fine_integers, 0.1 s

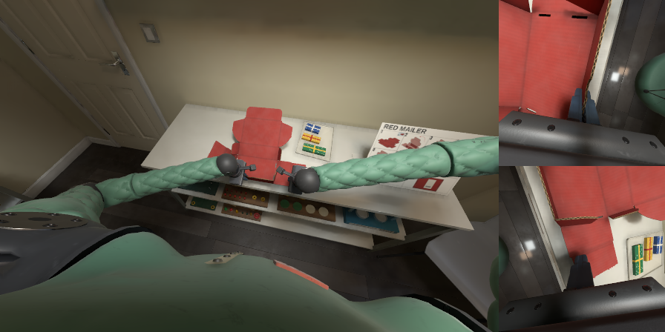R 558 -85 98, 51 15 -85, 86 -3 51, 0. L 556 130 41, 33 -27 -90, -94 -1 -34, 3. Base. Head 12 54. Camera 133 16 759, 57 13 -82, 21 -98 0
55781,-8453,9843,19655,19782,6946,0,55572,12983,4067,-20920,21766,-6735,266,0,0,0,2163,9455

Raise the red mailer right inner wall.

53894,-11164,10372,18513,18159,6613,0,55560,13430,4528,-21205,21810,-7670,0,0,8,0,2172,9438
